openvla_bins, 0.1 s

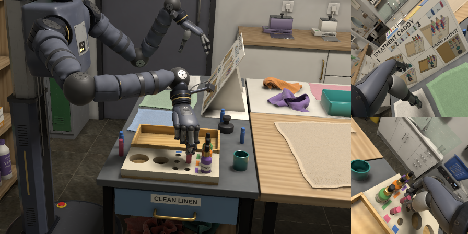R 43 98 1391, -4 95 30, 26 30 -92, 5, tips 15 36 124, 24 55 126, 7 57 126, -10 42 56, -22 42 51. L 81 -291 2018, -4 93 38, -99 -8 9, 96, tips 15 12 123, 21 -106 124, 4 -106 125, -12 -107 122, -28 -104 102. Base. Camera 689, 4 -93 -38

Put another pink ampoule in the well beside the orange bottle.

128 130 129 128 128 128 0 128 128 128 128 128 128 128 128 128 128 128 128 128 128 128 128 128 128 128 128 128 255 128 128 128 128 128 128 128 128 128 128 128 128 128 128 128 128 128 128
